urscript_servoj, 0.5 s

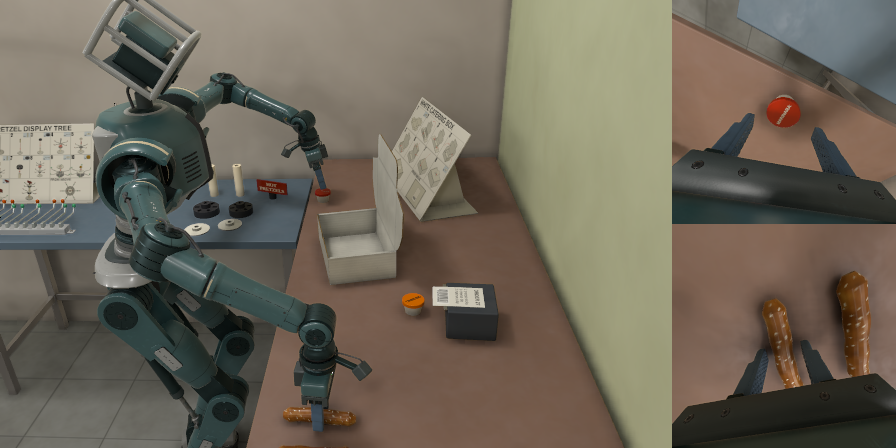R joints 93 73 -123 69 -78 64 3, 412 -579 17, -3 0 -100, -19 -98 1, 46. L joints 95 77 -112 107 -102 63 -142, 440 403 74, 21 2 -98, -9 100 0, 80. Torso joints 389. Base. Camera 438 -1432 872, 2 88 -47, 100 -5 -4
servoj([1.6266, 1.2806, -2.1465, 1.1970, -1.3535, 1.1230, 0.0542]) # right
rq_move(148) # right
servoj([1.6620, 1.3453, -1.9557, 1.8668, -1.7765, 1.1070, -2.4700]) # left
rq_move(70) # left
set_torso([0.389])
set_base([0.000, 0.000, 0.0000])

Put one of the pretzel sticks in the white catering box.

servoj([1.6299, 1.2863, -2.1455, 1.2013, -1.3569, 1.1263, 0.0539]) # right
servoj([1.6534, 1.3431, -1.9591, 1.8650, -1.7823, 1.0963, -2.4665]) # left
set_base([0.000, 0.000, 0.0005])
